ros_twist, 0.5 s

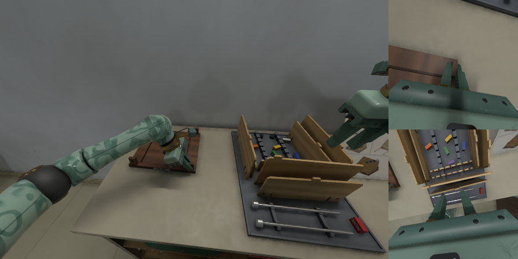R 428 -341 1044, 17 -2 -98, -11 -99 0, 34. L 529 19 817, -5 -47 -88, -99 11 0, 10. Base. Head 0 39. Camera 207 0 1260, 78 0 -63, 0 -100 0

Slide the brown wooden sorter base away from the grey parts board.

right_twist: {linear: {x: 0.000, y: 0.000, z: 0.000}, angular: {x: 0.00, y: 0.00, z: 0.00}}
right_gripper: {position: 0.034}
left_twist: {linear: {x: -0.166, y: 0.066, z: 0.000}, angular: {x: 0.00, y: 0.00, z: -0.70}}
left_gripper: {position: 0.000}
cmd_vel: {linear: {x: 0.000, y: 0.000}, angular: {z: 0.000}}
head: {pan: 0.00, tilt: 0.00}
